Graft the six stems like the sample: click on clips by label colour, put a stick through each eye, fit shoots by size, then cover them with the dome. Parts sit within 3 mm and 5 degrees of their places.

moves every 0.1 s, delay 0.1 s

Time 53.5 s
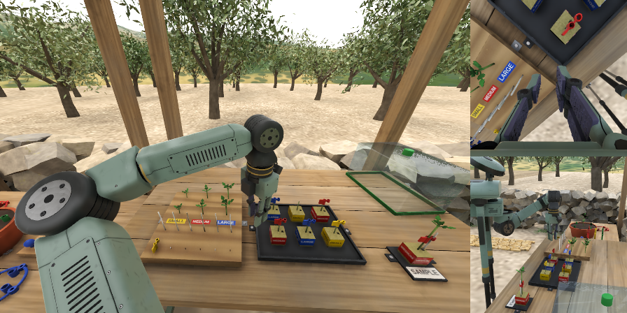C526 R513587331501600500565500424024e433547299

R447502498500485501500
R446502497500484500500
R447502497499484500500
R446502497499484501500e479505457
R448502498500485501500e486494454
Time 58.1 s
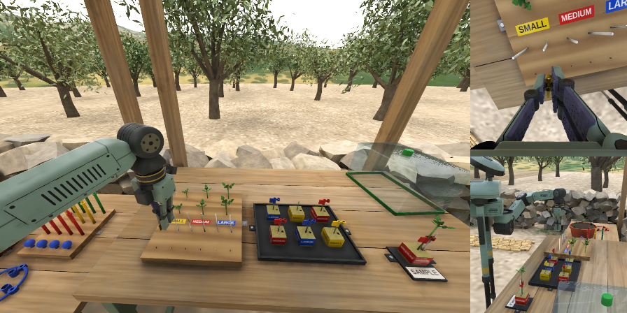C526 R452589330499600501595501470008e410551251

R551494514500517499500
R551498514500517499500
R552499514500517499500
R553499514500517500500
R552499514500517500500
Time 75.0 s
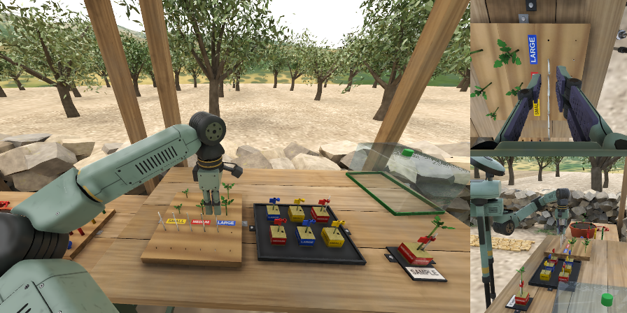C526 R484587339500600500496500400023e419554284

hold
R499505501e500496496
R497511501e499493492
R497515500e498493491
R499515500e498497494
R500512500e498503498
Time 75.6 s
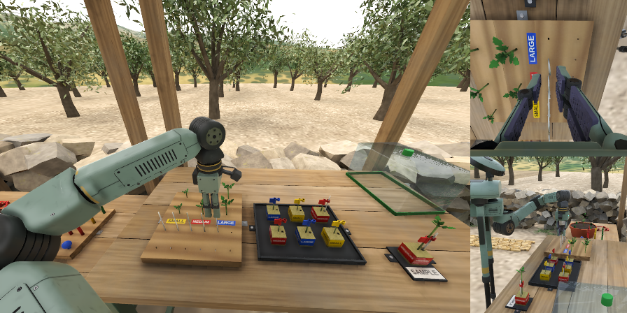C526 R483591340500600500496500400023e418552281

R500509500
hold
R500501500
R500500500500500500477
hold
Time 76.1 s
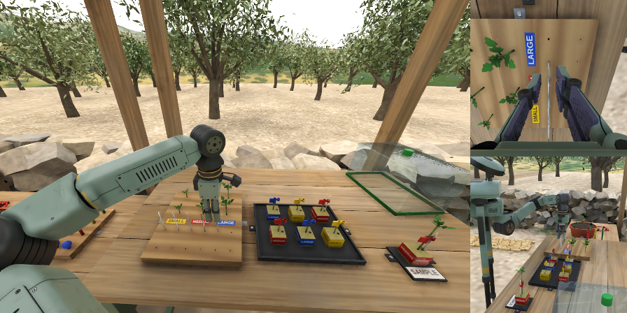C526 R483595340500600500496500400023e418553281

hold
hold
hold
hold
hold
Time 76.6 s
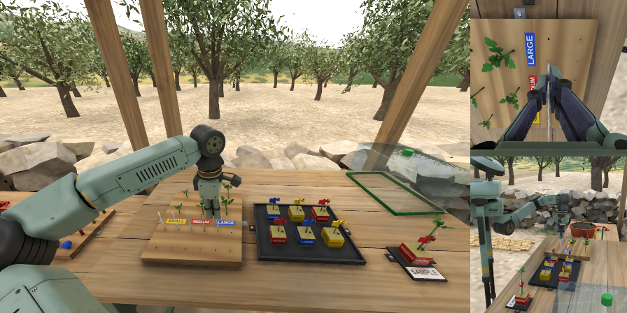C526 R483595340500600500496500400002e418553281

hold
hold
hold
R500499500
R500492500
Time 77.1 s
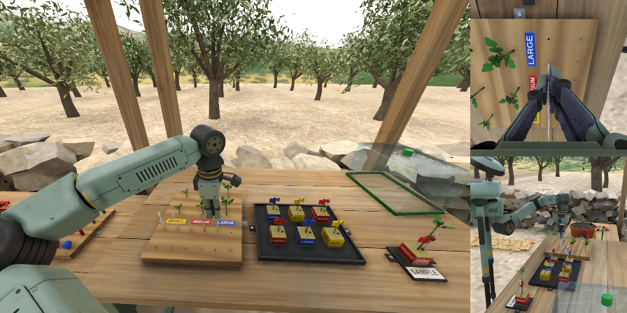C526 R483595340500600500496500400002e418553281

R500483500
R501470500
R504462500
R514459499500500501500
R526461499
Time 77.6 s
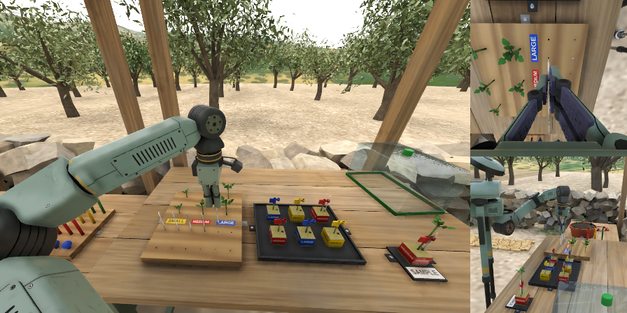C526 R485580340500600500496500400002e420547281

R538471498
R546481498
R551490498e530487528
R552496497500500501500e530496533
R552500497e532498532
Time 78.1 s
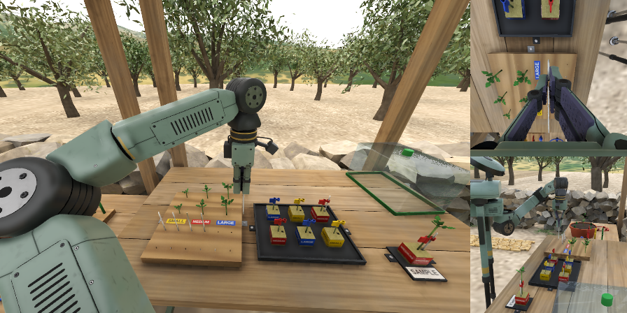C526 R508568339498600500496500400002e434536292

R553500498e535502534
R552500497e536501530
R552501497e539503530
R552501497500500500500e542505529
R552501498e544500522
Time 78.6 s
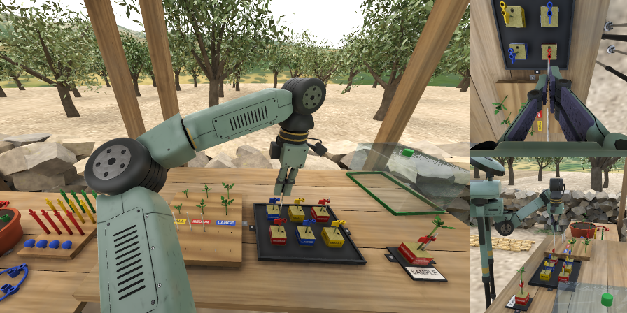C526 R536568337497600500496500400002e454536309

R551501498e544495515
R552500497501500500500e547501516
R553500497e550507517
R551501498e549505512
R548501498
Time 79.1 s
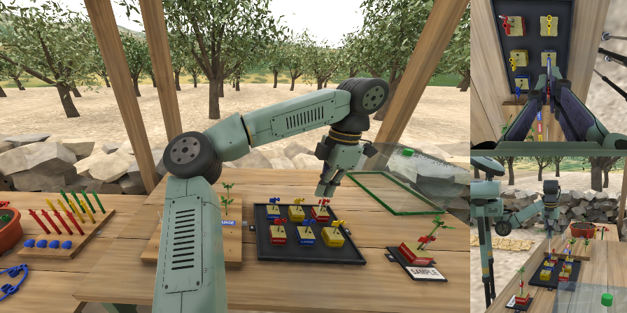C526 R565569335496600500496500400002e480537319

R543501497
R532500498501500500500
R520500500
R510500500
hold
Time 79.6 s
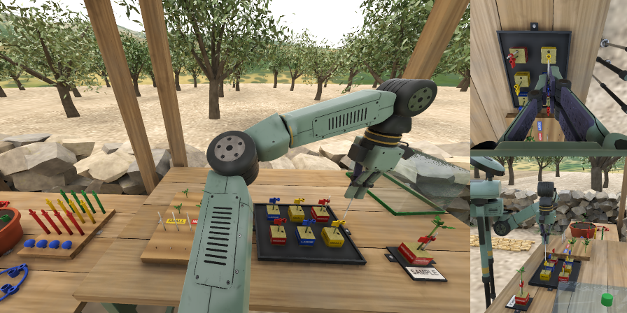C526 R582569334496600500496500400002e500537320

hold
hold
R500502500499500499500
R500505500
R499506500500500499500
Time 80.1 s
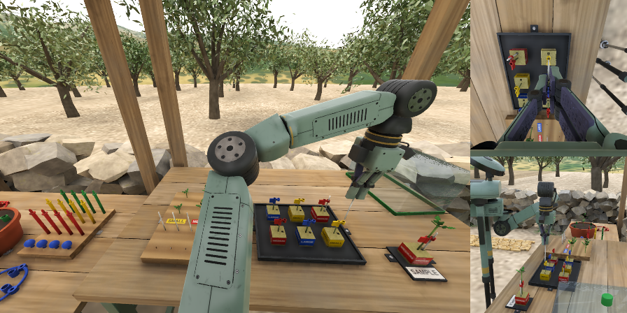C526 R583570334497600500496500400002e500537321

R499508500
R500513500
R500520501
R500527501
R500530500
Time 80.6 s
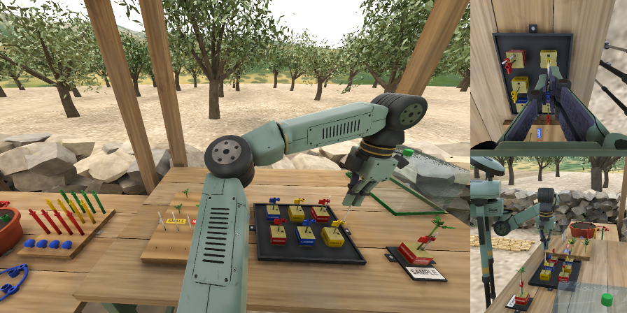C526 R583577334497600500496500400002e498540322

R500531499
R500530500
R500523500
R500515500
R500507500
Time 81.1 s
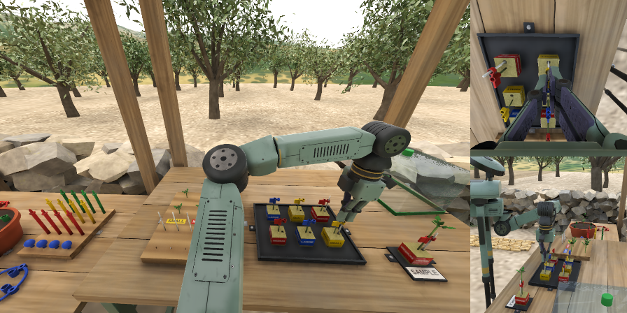C526 R583592334497600500496500400002e496546326

hold
hold
R500500500500500500517
hold
hold
hold
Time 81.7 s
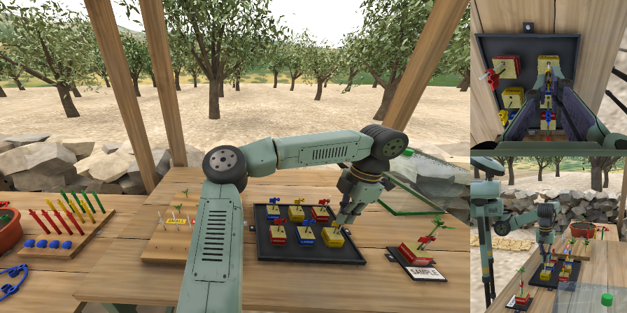C526 R583593334498600500496500400010e495547326

hold
hold
hold
hold
R500498500
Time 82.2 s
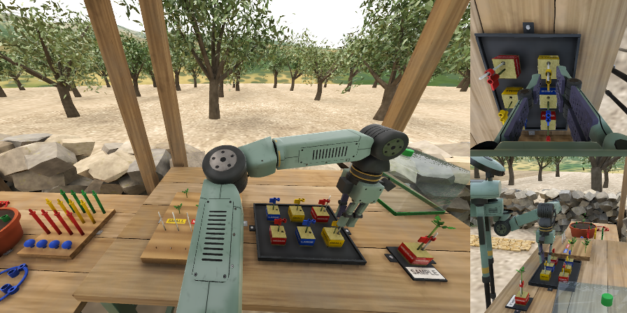C526 R583593334498600500496500400023e495547326

R500490500
R498481500
R490474500
R479473501
R465482502
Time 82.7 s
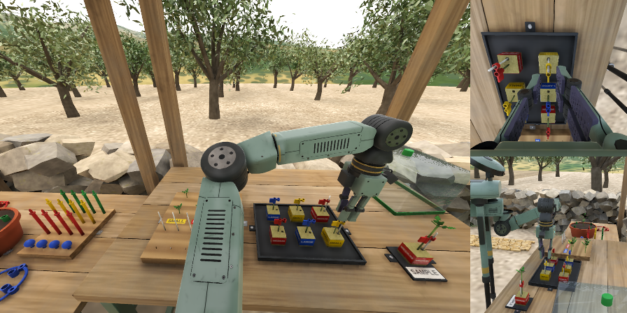C526 R581586334498600500496500400023e494544325

R454493503
R450500503
R449503503
R448504502
R449503502499500500500
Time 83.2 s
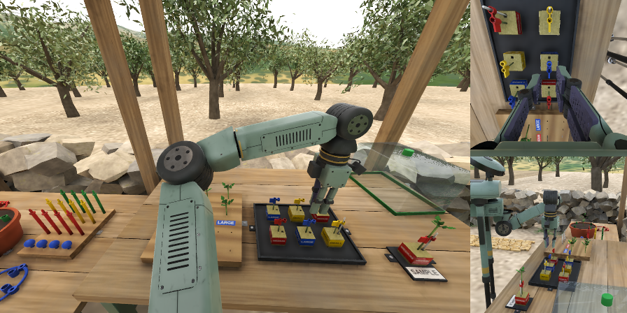C526 R557581336498600501496501400023e472543321

R449503503
R448504503500500500500
R449503503500500500500
R449503503
R450503503e462502471
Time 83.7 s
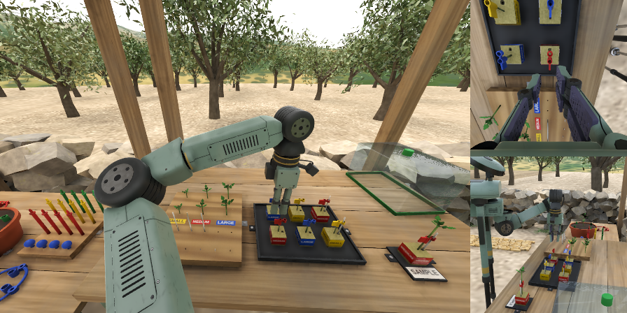C526 R529583337499600501496501400023e447549312

R450503503e464500468
R449503502e466504468
R449503503499500500500e469500464
R448503503e471500463
R450502502500500500500e475505467
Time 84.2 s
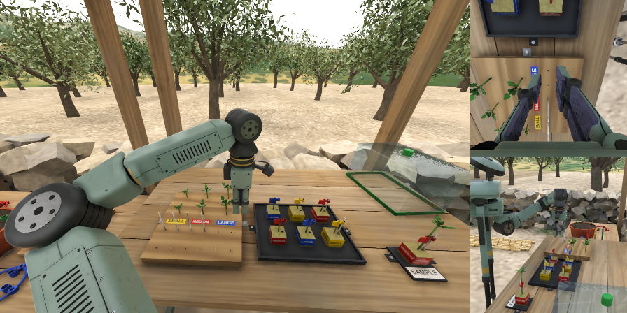C526 R501585339500600500496500400023e427551295

R450503503e478500463
R452503503e482499466
R461502502e487503476
R474502501500500500500
R487501501
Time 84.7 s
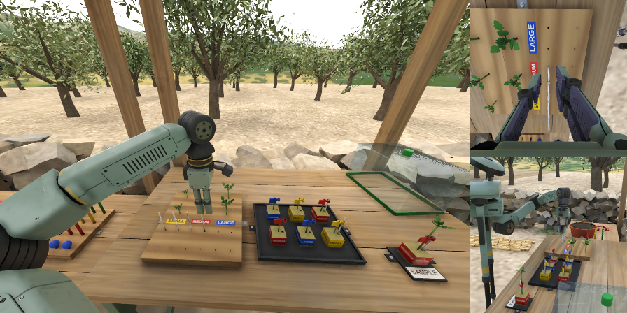C526 R476586340500600500496500400023e416552278

hold
hold
R500500500
hold
hold
R499506500e499498497
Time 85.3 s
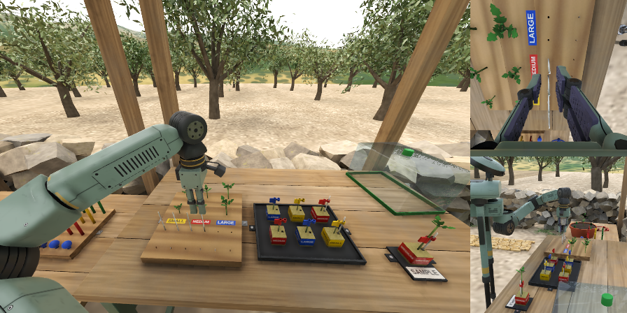C526 R473586340500600500496500400023e415553276

R498511500e499496494
R498515500e499494491
R499516500e499497494
R499513500
R500509500
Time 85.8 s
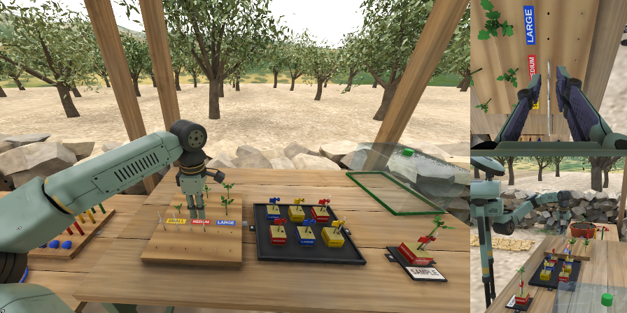C526 R472592340500600500496500400023e415552273

hold
R500501500
R500500500500500500477
hold
hold
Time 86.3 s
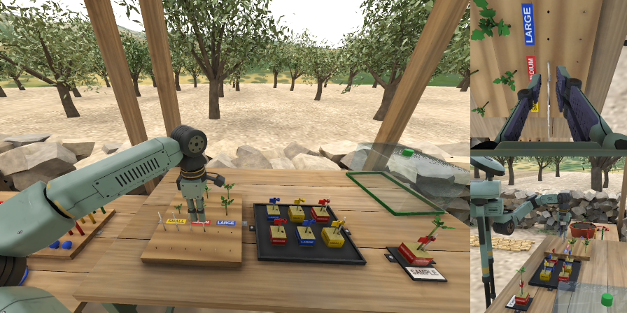C526 R472595340500600500496500400022e414553273

hold
hold
hold
hold
hold
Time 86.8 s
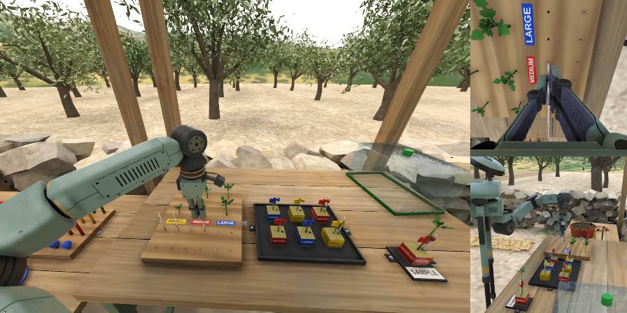C526 R472595340500600500496500400002e414553273

hold
hold
R500499500
R500492500
R500482500
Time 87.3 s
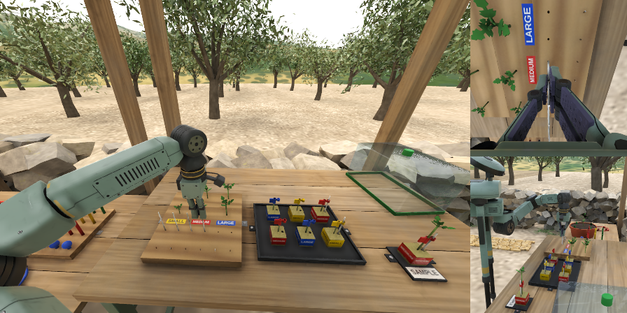C526 R472594340500600500496500400002e414553273

R502470501
R506461502
R517459504500500501500
R530463506
R541474508
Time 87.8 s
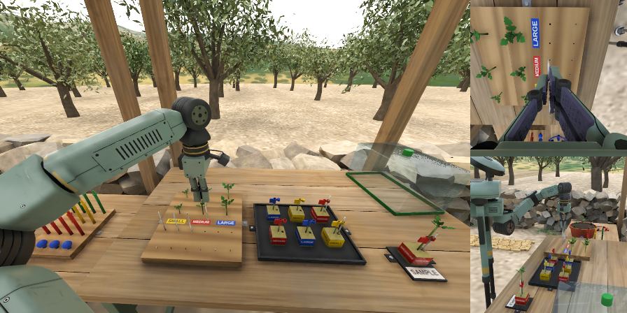C526 R477576341500600500496500400002e419544276

R547484510500500501500
R551492511e529490535
R552497511e529500538
R551500511e531499535
R551500511e534501535
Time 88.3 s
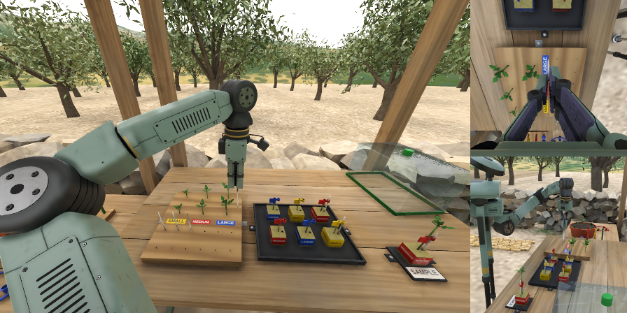C526 R503569347498600500496499400002e435536293

R552499511501500500500e537504537
R551500511e539501531
R553500512500500500500
R552500511
R552499511501500500500
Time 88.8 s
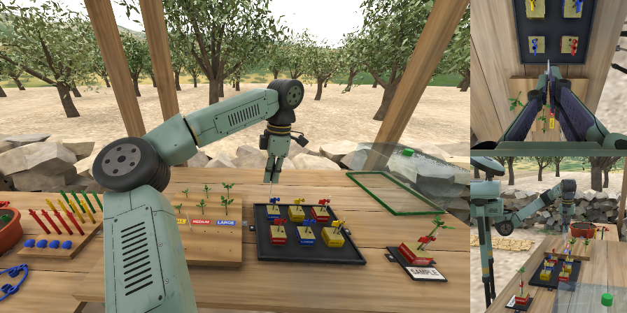C526 R532569353497600499496499400002e456536310

R551499511
R548500510501500500500
R543500510
R532500508501500500500
R521500505
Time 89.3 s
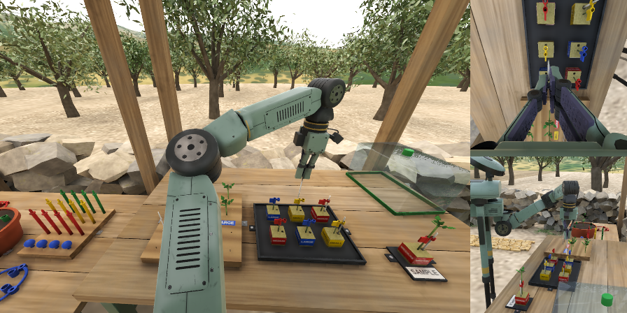C526 R557569358496600499496499400002e481535319

R509500502
R502500501
hold
hold
hold
R500502500
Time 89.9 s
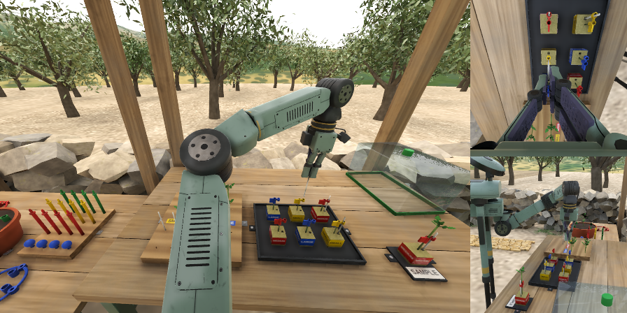C526 R561569359496600500496500400002e487536320

R500505500500500499500
R500507500
R500508500
R500513500
R499520500
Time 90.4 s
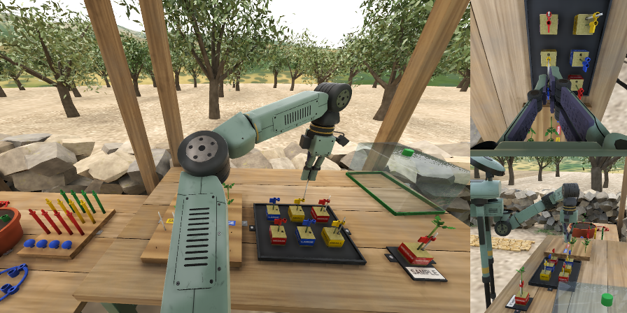C526 R561572359497600500496500400002e486537320

R499526500
R500530500
R500531500
R500530500
R500522500
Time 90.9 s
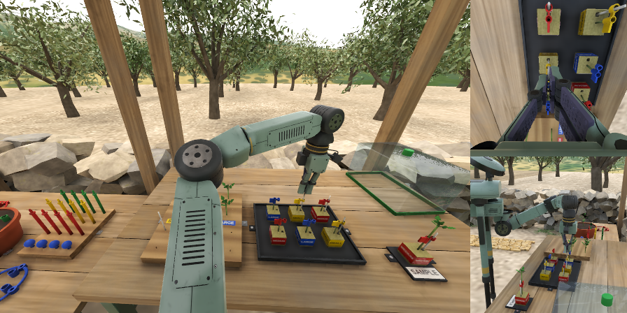C526 R561587359497600500496500400002e482542323

R500515500
R500507500
hold
hold
R500500500500500500517
hold
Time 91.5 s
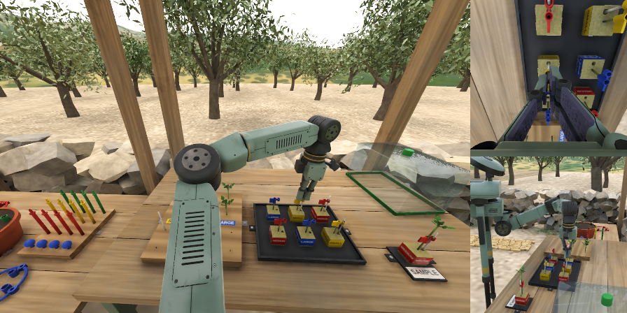C526 R561593359497600500496500400002e480545324

hold
hold
hold
hold
hold
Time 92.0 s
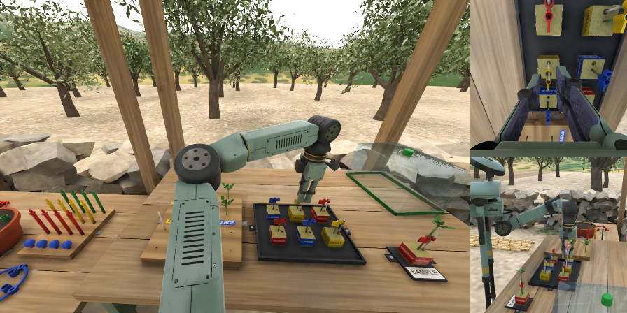C526 R561593359497600500496500400023e480545324

hold
R500498500
R500490500
R498480500
R489473498
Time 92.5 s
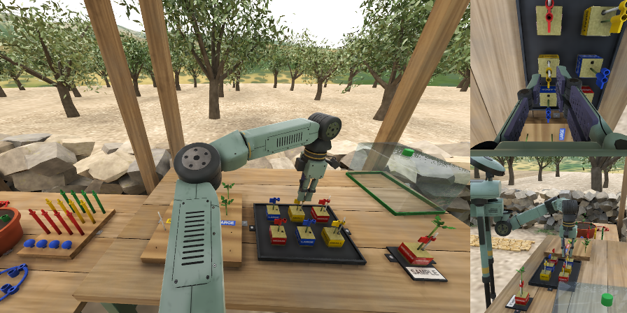C526 R561590359497600500496500400023e481545324

R478472495
R464483493500500499500
R453494492
R448501491
R449503490
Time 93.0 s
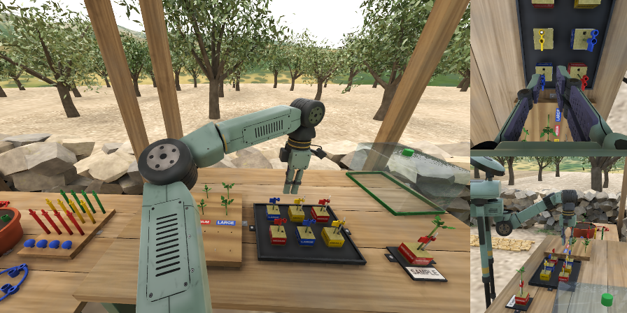C526 R544581356499600501496501400023e468540318

R449504490
R449504491499500500500
R448504491
R449504490
R449503490499500500500
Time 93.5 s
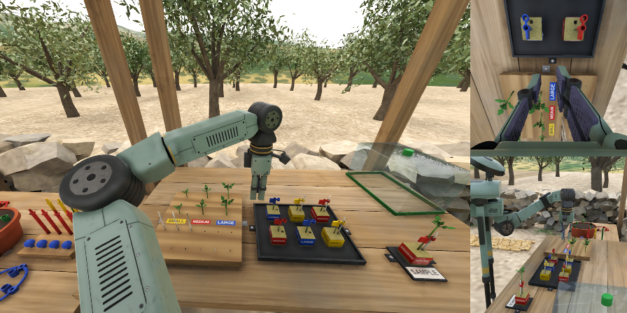C526 R515583351499600501496501400023e443543306

R449503491
R448504491
R449504490
R450503491500500500500
R449503491e475511466
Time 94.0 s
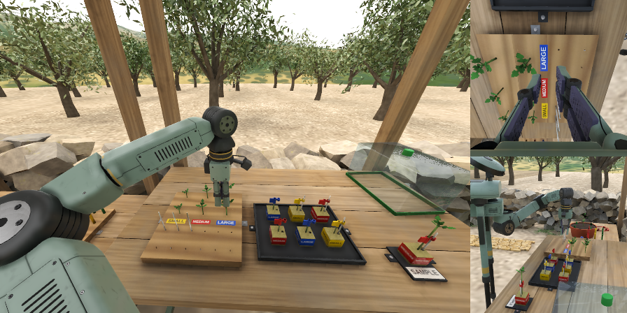C526 R488585345500600500496500400023e424549290

R449503491e480498460
R452503491e484496461
R461502492499500500500e488502472
R473502495
R487501498
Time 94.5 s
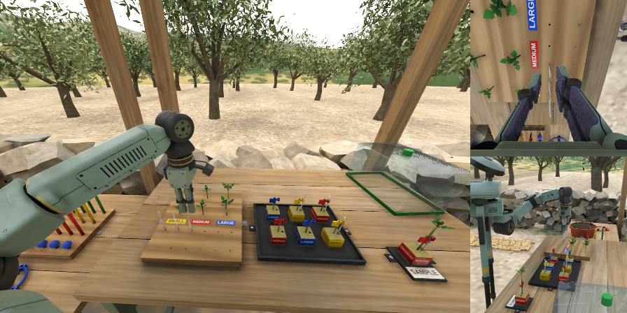C526 R463586341501600500496500400023e414552271

hold
R500500500
hold
hold
hold
R499505500
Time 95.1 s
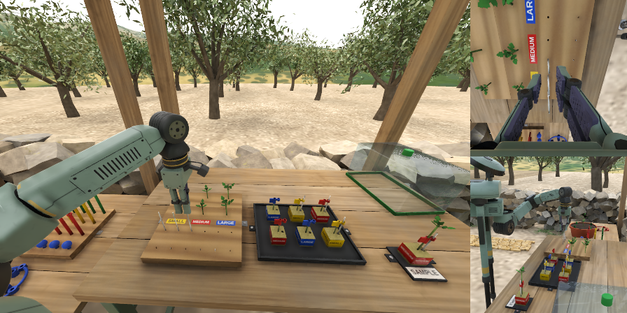C526 R461586340500600500496500400023e413553269

R497511501
R497516501
R499516500e498500494
R500513500e500493492
R500508500e501492493
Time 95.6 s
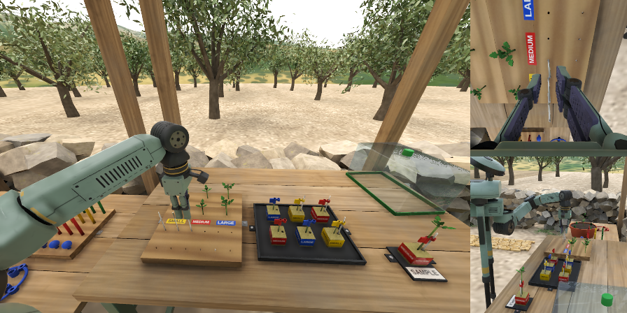C526 R460593341500600500496500400023e412555268

R500504500
hold
hold
R500500500500500500477
hold
hold
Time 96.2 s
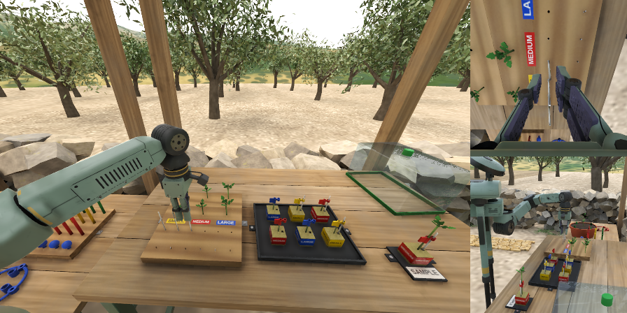C526 R460594341500600500496500400020e412552267

hold
hold
hold
hold
hold
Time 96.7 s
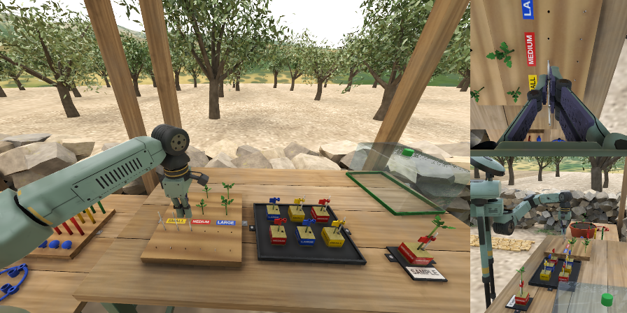C526 R460594341500600500496500400002e412552267

hold
hold
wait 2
R500496500
R500488500
R501477500
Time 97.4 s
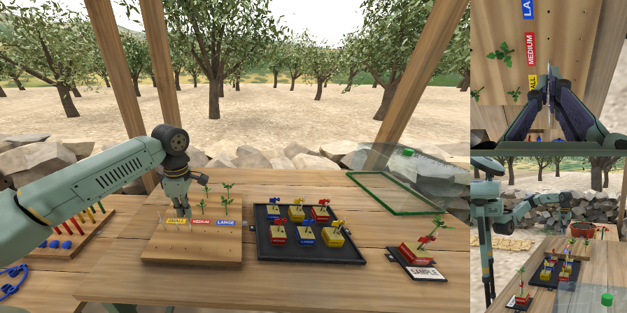C526 R460594341500600500496500400002e412552267

R502466500
R510461499
R523461499500500501500
R534468498
R544478498
